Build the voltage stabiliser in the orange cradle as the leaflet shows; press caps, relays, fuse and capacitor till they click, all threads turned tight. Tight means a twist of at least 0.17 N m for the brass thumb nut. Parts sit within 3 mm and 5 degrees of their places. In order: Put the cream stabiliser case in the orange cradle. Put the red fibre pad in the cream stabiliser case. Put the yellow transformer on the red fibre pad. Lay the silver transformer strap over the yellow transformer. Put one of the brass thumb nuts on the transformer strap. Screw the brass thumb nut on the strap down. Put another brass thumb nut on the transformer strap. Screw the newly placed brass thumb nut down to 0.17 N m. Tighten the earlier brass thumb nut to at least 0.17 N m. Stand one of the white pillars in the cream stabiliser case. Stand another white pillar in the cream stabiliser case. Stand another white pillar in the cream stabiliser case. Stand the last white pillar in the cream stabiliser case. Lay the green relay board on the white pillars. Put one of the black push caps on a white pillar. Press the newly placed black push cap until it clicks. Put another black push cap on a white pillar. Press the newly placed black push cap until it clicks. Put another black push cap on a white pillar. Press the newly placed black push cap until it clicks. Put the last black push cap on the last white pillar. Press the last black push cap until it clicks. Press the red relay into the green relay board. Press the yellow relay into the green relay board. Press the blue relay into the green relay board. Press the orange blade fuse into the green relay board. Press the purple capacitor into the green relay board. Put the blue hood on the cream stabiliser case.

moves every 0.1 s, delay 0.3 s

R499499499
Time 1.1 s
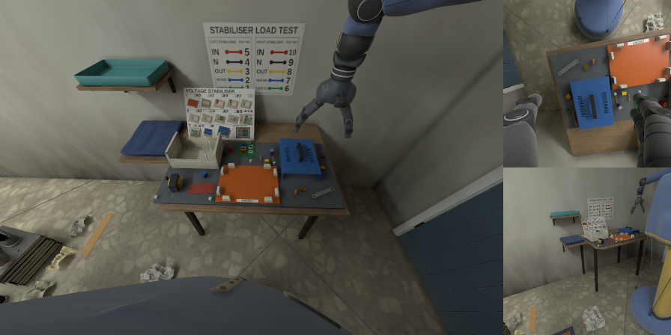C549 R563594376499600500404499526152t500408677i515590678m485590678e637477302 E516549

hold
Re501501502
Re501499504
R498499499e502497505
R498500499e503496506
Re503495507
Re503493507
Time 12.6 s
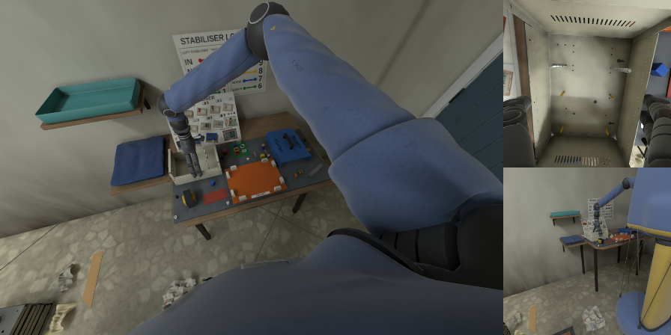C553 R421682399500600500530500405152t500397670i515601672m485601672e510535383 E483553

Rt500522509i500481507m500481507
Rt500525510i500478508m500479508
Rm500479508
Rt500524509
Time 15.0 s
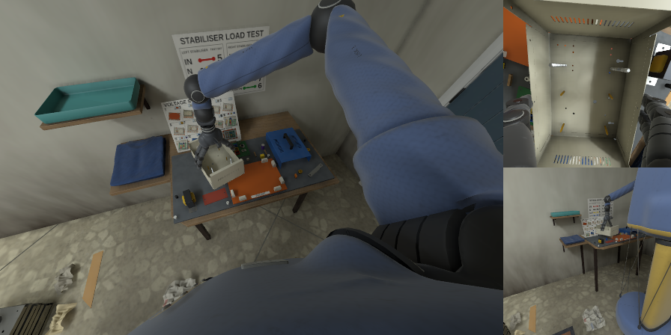C553 R456664390500600500413500451152t500400672i515598674m485598674e553533390 E483553

R542497488499545499500e542510494
R541496488500545500500e544509492
R542497488500545499500e544509491
R540496488499544499500e543507490
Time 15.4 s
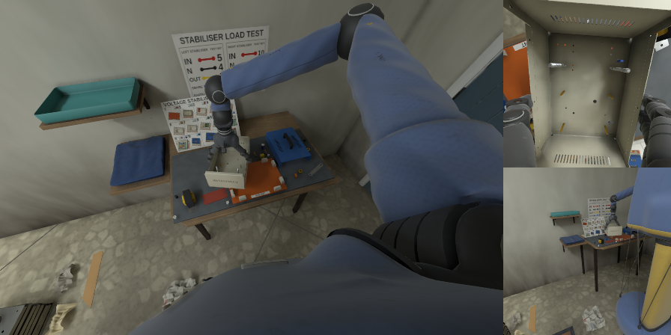C553 R474663385500600500401500517152t500400672i515598674m485598674e572537389 E483553

R535497489499539500500e539505489
R530498491500532500500
R521502493500523499500
R514507495499516499500
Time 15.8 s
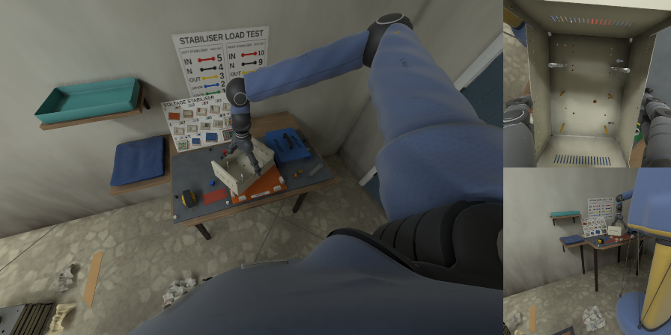C553 R491664380500600500434500575152t500400672i515598674m485598674e591541385 E483553

R507511497499509499500
R503511498
R500505498
hold
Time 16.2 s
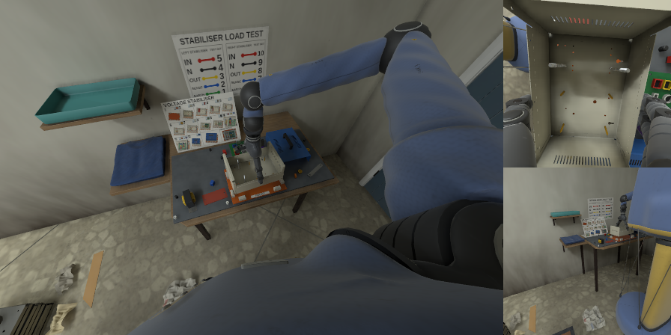C553 R501666378500600500467500594152t500400672i515598674m485598674e601544382 E483553

hold
hold
hold
hold
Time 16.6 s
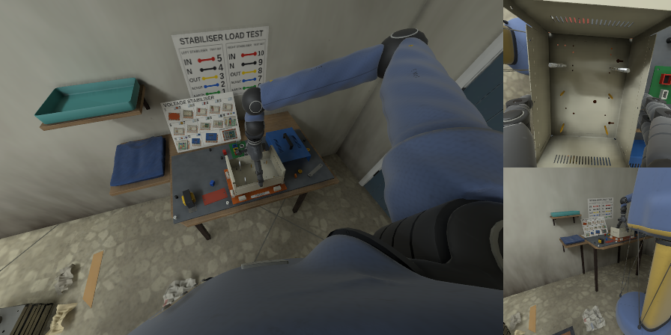C553 R502670377500600499470501595152t500400672i515598674m485598674e601547382 E483553

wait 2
R500497498
R500499498501501500500
R500501498
R500502498
R500502498
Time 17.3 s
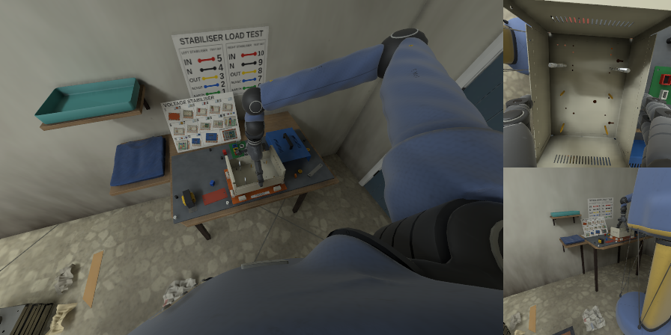C553 R502670377500600500469501595152t500400672i515598674m485598674e601547382 E483553

R499501499
R499501499
R499501499
R500501499
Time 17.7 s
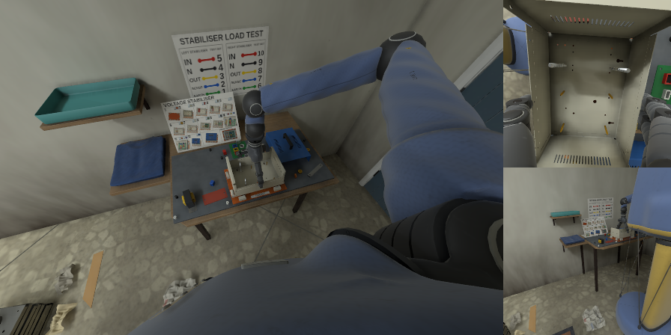C553 R503673377500600500470500596152t500400672i515598674m485598674e601549382 E483553

R500501498500500501500
R500502499
R501503499e502503500
R501504499e499501501
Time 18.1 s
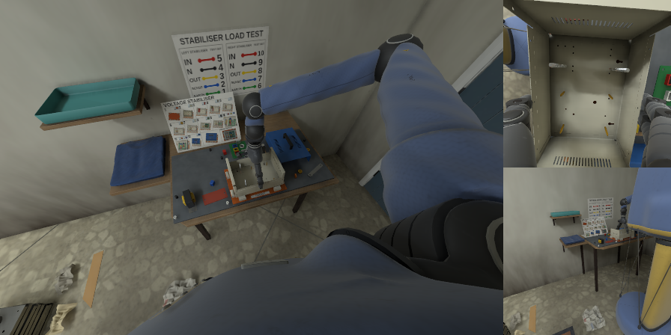C553 R503675377500600500470500595152t500400672i515598674m485598674e601550382 E483553

R500496499500500500500e503503499
R500494499e506504498
Re503500499
hold
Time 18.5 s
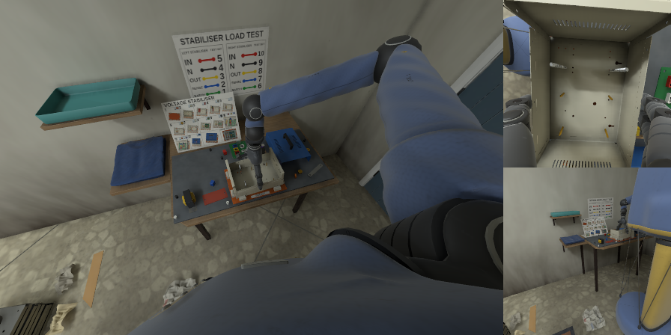C553 R502677378500600501470499595152t500400672i515598674m485598674e600551383 E483553

hold
hold
hold
R501497499499500499500
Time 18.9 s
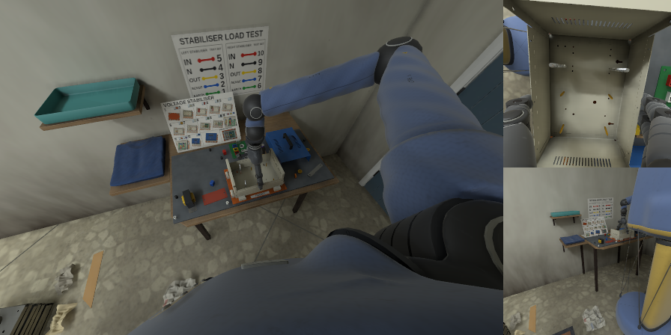C553 R502676377499600500470499595152t500400672i515598674m485598674e601552382 E483553

R502499498
R501501498
R500502498
R500502498
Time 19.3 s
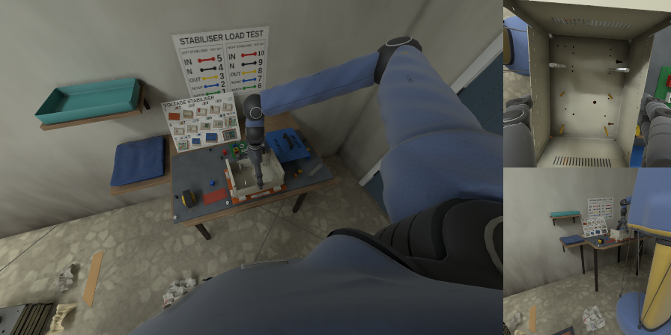C553 R502676377500600500470500595152t500400672i515598674m485598674e601552382 E483553

R500502498
hold
R500500498
R499496499
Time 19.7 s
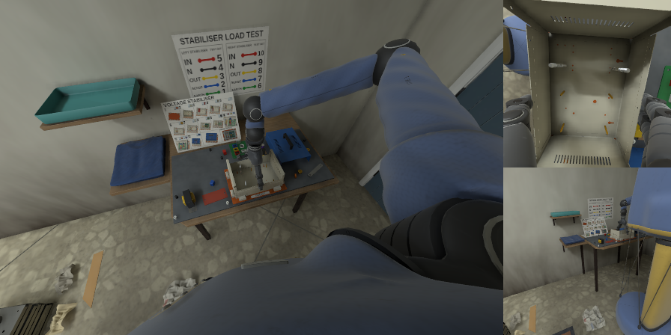C553 R503678377500600500470500595152t500400672i515598674m485598674e601553382 E483553

hold
hold
hold
hold
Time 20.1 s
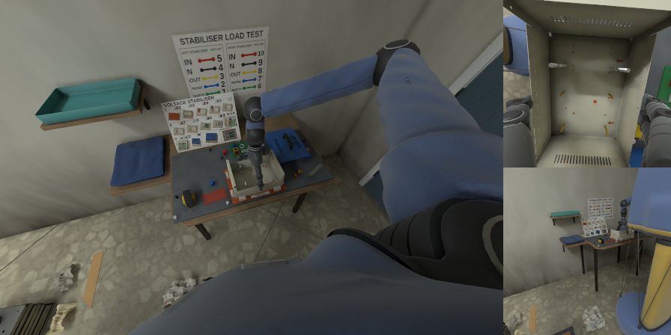C553 R503678378500600501470499595152t500400672i515598674m485598674e601553382 E483553

hold
R500499498t500512505i500490504m500490504
Rt500501500i500500501m500500501
Rt500499499i500501499m500501499
Rt500497498i500502498m500502498
R499499499t500496497i500502497m500502497
Rt500492494i500508494m500508494
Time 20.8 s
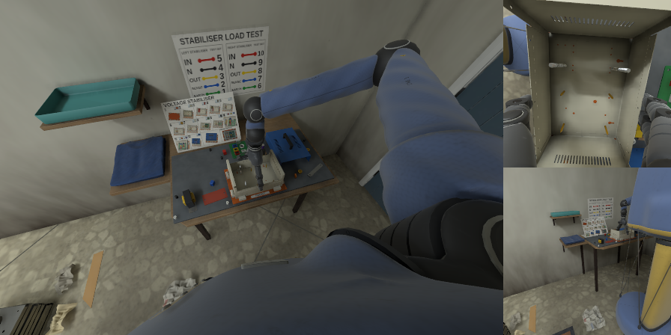C553 R503679377500600501470499595152t500400671i515600673m485600673e601553382 E483553

hold
hold
Rt500498499
hold
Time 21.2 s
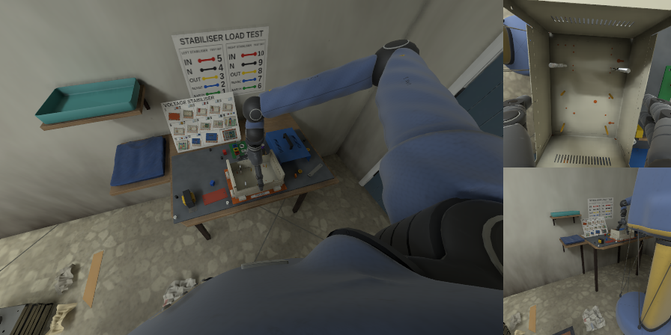C553 R503679377500600500470500595152t500395668i515603670m485603670e601553382 E483553

R500493499
R500484499
R499475498
R499469499e503480498
R500471499e501471498
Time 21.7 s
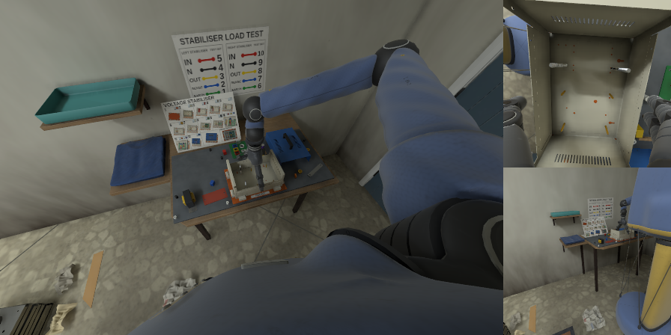C553 R503678377500600499470501595152t500390664i515608666m485608666e601553382 E483553

R500477499e498472499
R499486499e499483499
hold
R500500498
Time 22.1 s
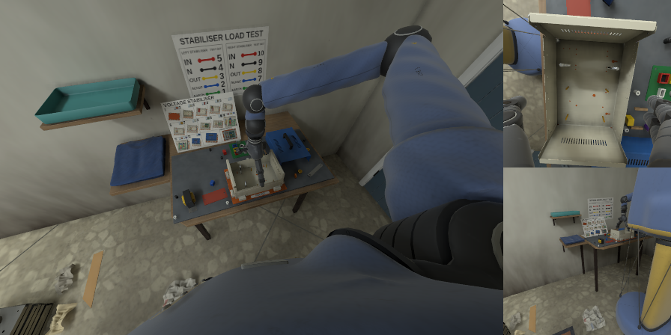C553 R503666377500600500470500595152t500390664i515608666m485608666e602543382 E483553

hold
hold
Rt500503503i500494505m500494505
Rt500517511i500483508m500483508
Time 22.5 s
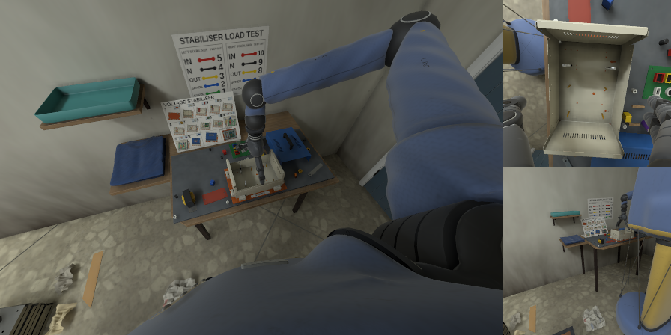C553 R503663377500600500470500595152t500390664i515608666m485608666e601539382 E483553

Rt500508505i500483508m500483508
Rt500513507i500483507m500483507
Rt500522510i500485505m500486505
Rt500522510i500488503m500488503
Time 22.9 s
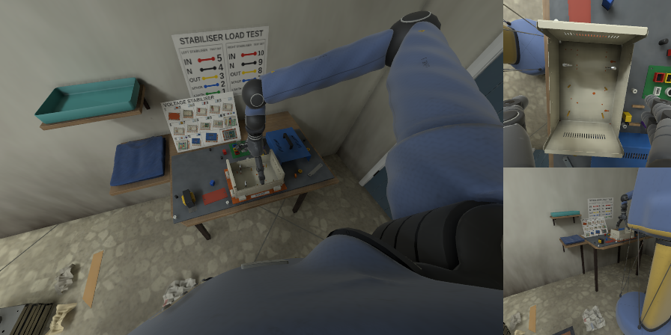C553 R503663377500600499470501595152t500395669i515602670m485602671e601539382 E483553

Rt500523508i500491501m500492501
Rt500523506i500493500m500494500
Rt500523505i500493500m500494500
Rt500524503m500495500
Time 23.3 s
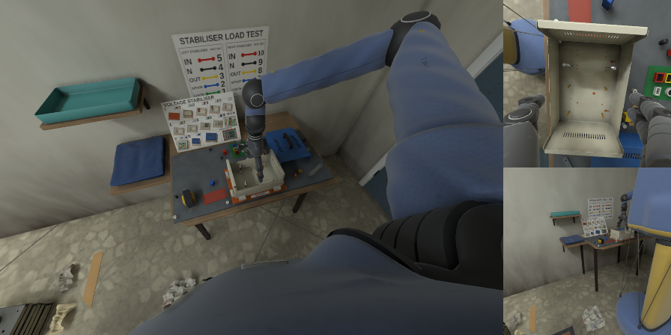C553 R503663377500600499470501595141t500418680i515582678m485582678e601539382 E483553

Rt500524501
Rt500524500m500498500
R499497499t500524498
R498488498500499500500t500520496
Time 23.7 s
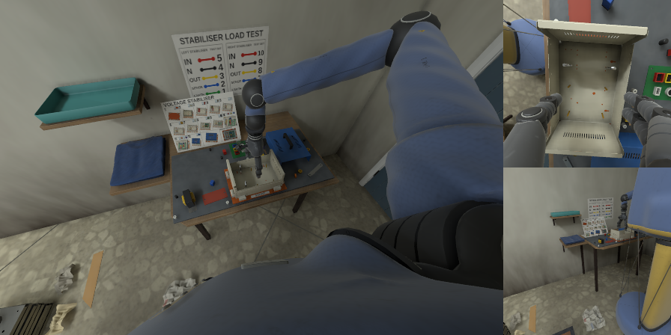C553 R503663377500600499470501595106t500446687i515573678m485574678e601539382 E483553

R497479498500497500500t500514496
R493476497501491500500t500511495
R489479495501484499500t500511494
R483486493500474499500t500511493e484490505
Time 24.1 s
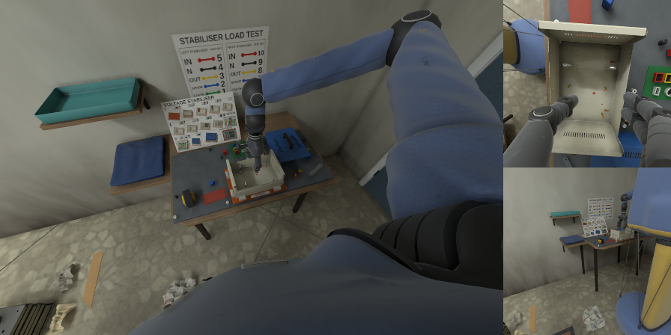C553 R503662377500600499469501595075t500475685i515573678m485573678e601538381 E483553

R477494492500466500500t500511492e479491506
R472498490501459501500t500510492e476494507
R471499489501455501500t500507494e475497507
R470498489501453501500e474496507
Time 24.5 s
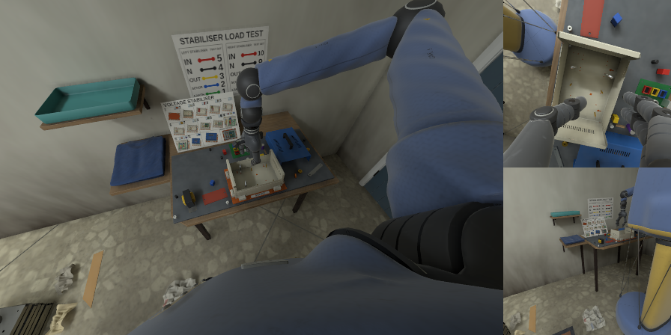C553 R498654376500600500448500586060t500490678i515573678m485573678e597533382 E483553

R470499489500453501500e474496506
R469498489500453502500e475497505
R469499488500453502500e476499505
R470498488500453502500e475498504
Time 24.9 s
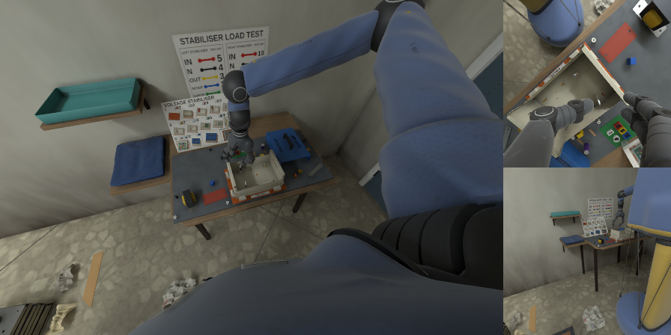C553 R487654372499600501407499537050t500500670i515573678m485573678e585530385 E483553

R470499489499453501500e471495503
R469499490499453501500e471495503
R469499489499453501500e471495503
R470499488499453501500e469496502
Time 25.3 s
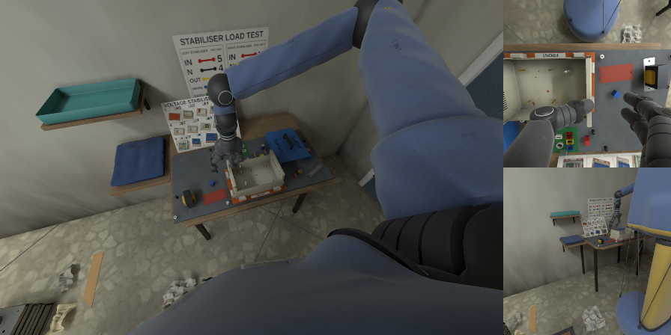C553 R474654368497600500405497469050t500500670i515573678m485573678e573528388 E483553

R470501489499453501500e467495501
R470507489499455501500e463498500
R471514490499457501500e463502500
R474525491499461501500e462511500
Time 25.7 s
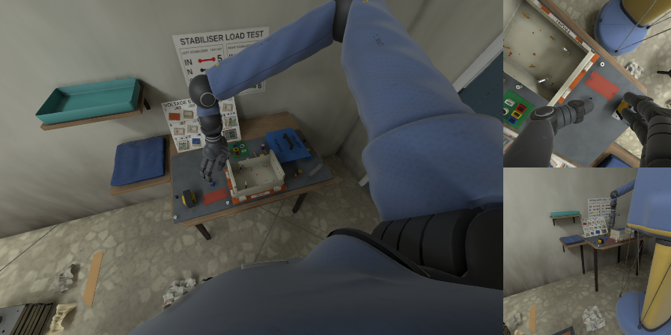C553 R461654363497600496447495415050t500500670i515573678m485573678e558525389 E483553

R478535492499466500500e462517500
R483545493500474500500e467526501
R488550495500482501500e474533501
R493546497500490501500
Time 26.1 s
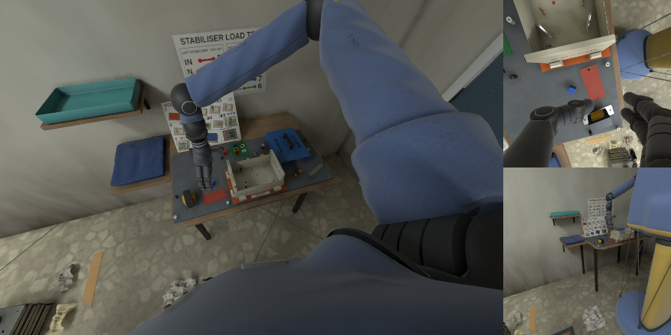C553 R449660360500600493508493401050t500500670i515573678m485573678e541525388 E483553

R497540498500495501500
R499528498501498501500
R499519498
R499508498
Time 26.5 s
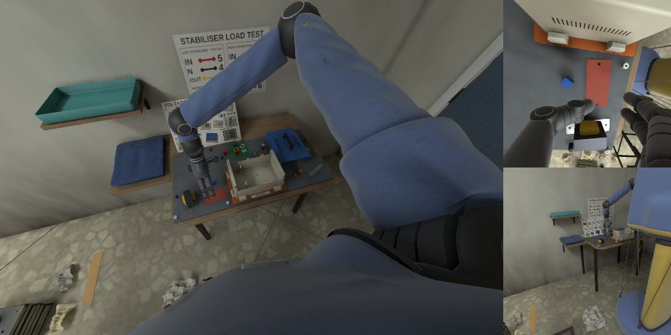C553 R444680358503600492537491407050t500500670i515573678m485573678e529537388 E483553

hold
R500499499
hold
hold
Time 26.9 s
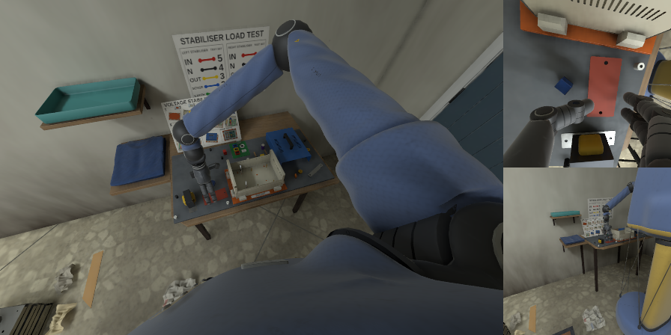C553 R444690357503600492538492408050t500500670i515573678m485573678e527544389 E483553

hold
hold
R500499500
hold
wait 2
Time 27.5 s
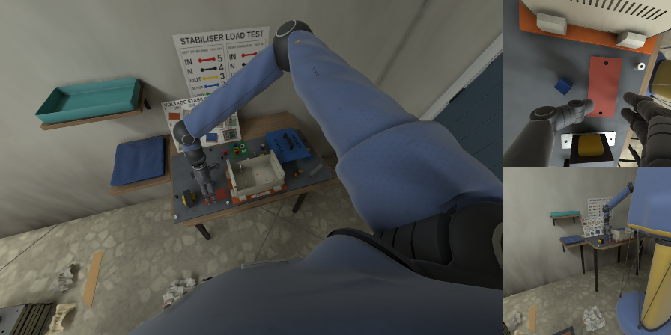C553 R444690358502600493538492408050t500500670i515573678m485573678e528544389 E483553

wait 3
R499500499
R499502499
R498504499
R498504499500500499500
R499504499
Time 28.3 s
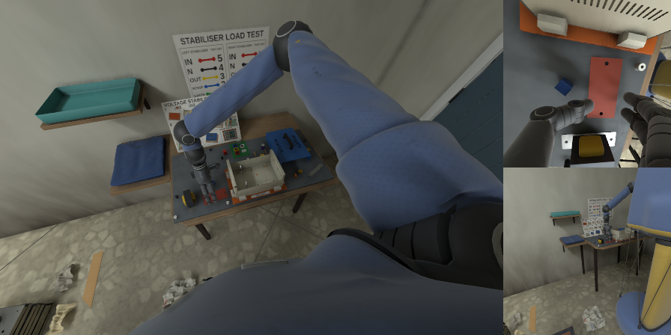C553 R444690358502600493538492408050t500500670i515573678m485573678e528544389 E483553

R499504499
R500505499
R500505499
R500505499
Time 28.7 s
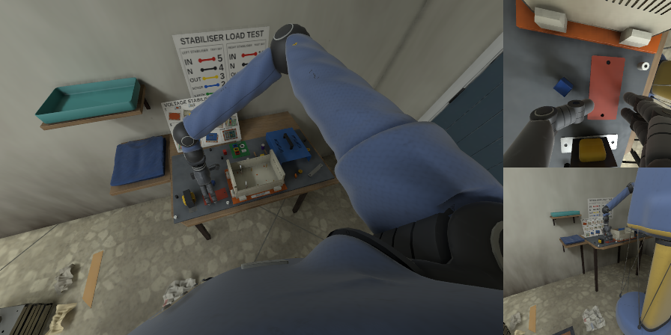C553 R444692358503600493538492408050t500500670i515573678m485573678e526546389 E483553

R499504498e498502500
R499503498
R500499498t500499501
Rt500499502
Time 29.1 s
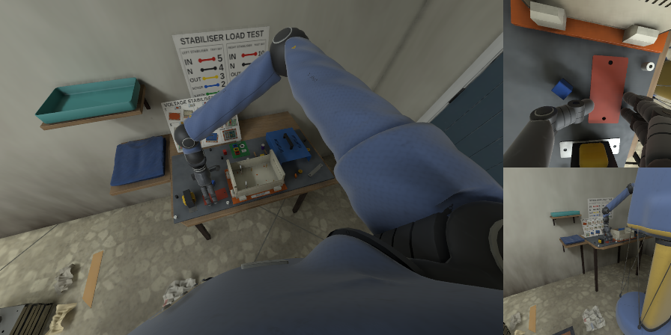C553 R444695358503600493538492408050t500500670i515573678m485573678e526548389 E483553

Rt500499502
Rt500499502
Rt500498502
R499500498t500497503
Rt500495503i500490501m500490501
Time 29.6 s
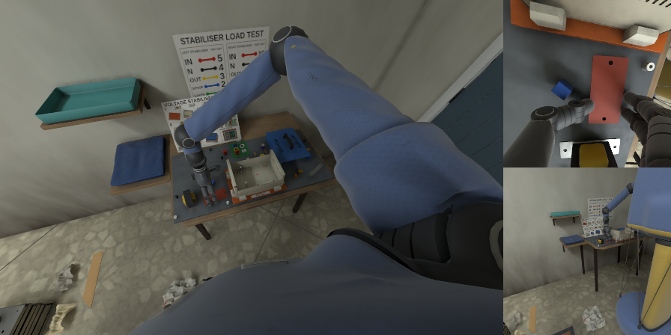C553 R444695358503600493538492408049t500501670i515573678m485573678e525547389 E483553

Rt500494504i500488502m500488502
Rt500493503i500488501m500488501
Rt500492503i500488501m500488501
Ri500488501m500488501
Rt500494502i500488501m500488501
Rt500497500i500488500m500488500
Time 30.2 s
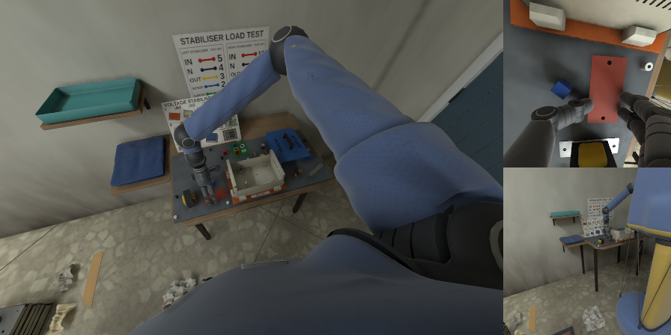C553 R444694358503600492538492408044t500499672i515565679m485565679e525547389 E483553

Rt500500499i500488500m500488500
Rt500504499i500488500m500488500
hold
Rt500505498
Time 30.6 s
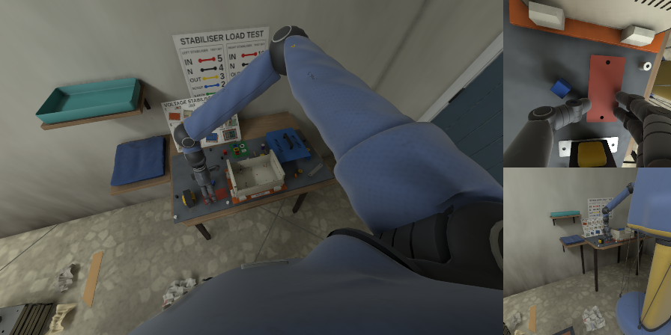C553 R444694358504600491538491408040t500495672i515558679m485558679e525547389 E483553

Rt500505498
hold
R499500501t500504499
R499493501t500503500
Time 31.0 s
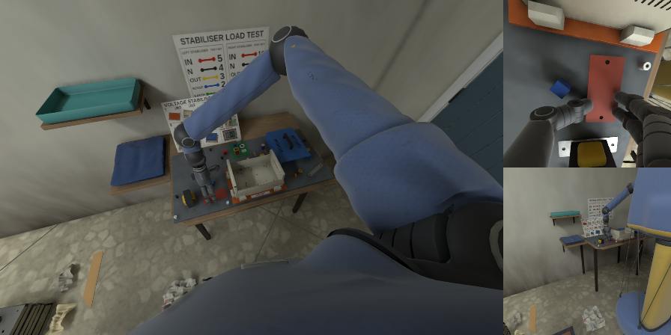C553 R444694358504600491538490408035t500499671i515557679m485557679e525547389 E483553

R499481500
R500464498
R500450498
R501443498500501500500
R503443500500503500500
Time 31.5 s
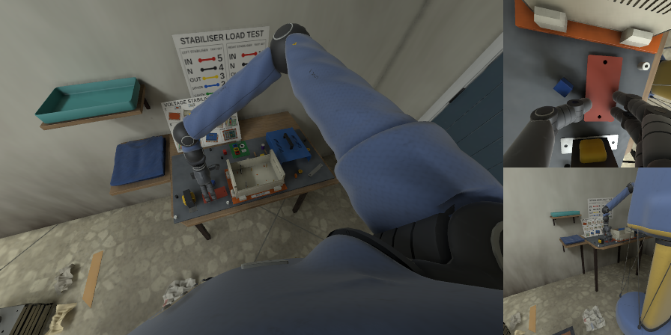C553 R444691358503600492538491408035t500496674i515554680m485554680e526545388 E483553

R508449503500509499500e521467498
R515457505500515499500e528474499
R523467507499522499500e539485501
R531479509499529499500e546495502
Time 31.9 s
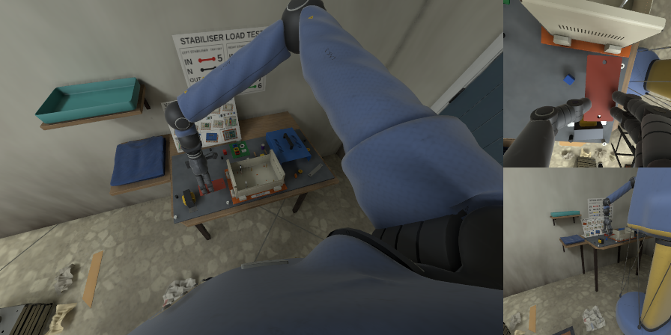C553 R444669358502600493537493407035t500496674i515553680m485553680e533530388 E483553

R541490513499537499500e557505502
R547496515499544500500e566511500
R552499516499548500500e573515497
R551499516499548500500e571514493
